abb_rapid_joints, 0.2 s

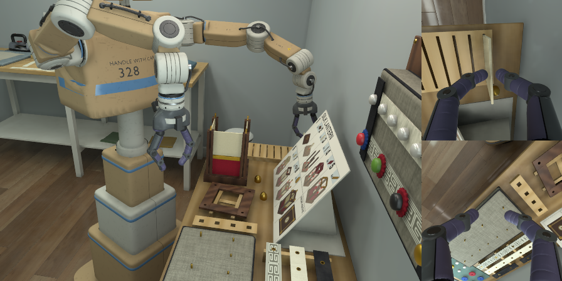R joints 120 13 -131 72 -67 38 73, 481 -236 252, -1 0 -100, 29 96 0, 36, tips 0 -26 146, 0 26 146. L joints 95 32 -126 48 -61 15 -38, 520 467 105, 12 13 -98, 85 50 17, 10, tips 0 13 146, 0 -13 147. Torso joints 599. Base. Camera 1013 -745 668, -57 70 -43, 77 64 3
T_ROB_R: MoveAbsJ [120.2,13.2,-131.0,72.2,-66.8,37.7,72.9], vmax, fine, tool0;
T_ROB_R: g_MoveTo 35.7;
T_ROB_R: Set_thumb [0.0,-26.5,145.8];
T_ROB_R: Set_index [0.0,25.8,146.0];
T_ROB_L: MoveAbsJ [94.8,32.4,-126.3,48.4,-61.3,15.4,-37.6], vmax, fine, tool0;
T_ROB_L: g_MoveTo 10.0;
T_ROB_L: Set_thumb [0.0,13.4,145.7];
T_ROB_L: Set_index [0.0,-13.1,146.6];
Set_torso [598.7];
Set_base [0.0,0.0,0.0];

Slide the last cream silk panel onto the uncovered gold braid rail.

T_ROB_R: g_MoveTo 35.8;
T_ROB_R: Set_thumb [0.0,-27.1,145.8];
T_ROB_R: Set_index [0.0,25.9,146.0];
T_ROB_L: MoveAbsJ [93.6,32.1,-126.2,47.8,-60.4,15.0,-37.5], vmax, fine, tool0;
T_ROB_L: g_MoveTo 1.0;
T_ROB_L: Set_thumb [0.0,9.5,145.7];
T_ROB_L: Set_index [0.0,-8.2,146.6];
